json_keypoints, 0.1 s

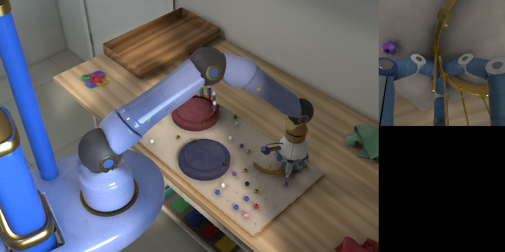R 607 -118 11, 0 0 -100, 73 68 1, 4, tips 0 -10 131, 9 5 132, -9 3 130. Base. Camera -158 -833 1141, 36 64 -68, 86 -50 -1
{"arm": {"points": [606.6, -118.1, 131.0, 598.3, -125.9, 11.0, 616.0, -109.6, 11.1], "thumb": [0.0, -10.4, 131.4], "index": [9.1, 5.5, 132.0], "middle": [-8.5, 3.3, 130.1]}, "base": [0.0, 0.0, 0.000]}

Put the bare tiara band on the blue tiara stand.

{"arm": {"points": [605.7, -118.1, 140.8, 598.4, -125.0, 20.7, 614.1, -110.5, 20.8], "thumb": [0.0, -9.8, 131.5], "index": [7.1, 3.5, 131.0], "middle": [-8.0, 4.4, 130.8]}}
